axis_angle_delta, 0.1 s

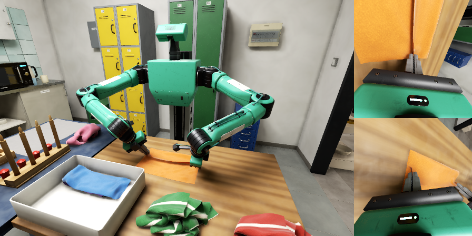R 526 -14 27, -44 38 -81, -33 78 54, 2. L 543 253 28, -51 -8 -86, -86 4 51, 2. Base. Camera 1189 341 516, -89 -26 -38, -28 96 0

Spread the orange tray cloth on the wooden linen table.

right position: 0.2 0.0 -0.5; rotation: -0.59 0.78 0.23 0.4; gripper: 0.5
left position: 0.2 0.0 -0.4; rotation: -0.20 0.98 0.02 0.6; gripper: 0.1
base: 0.0 0.0 0.0
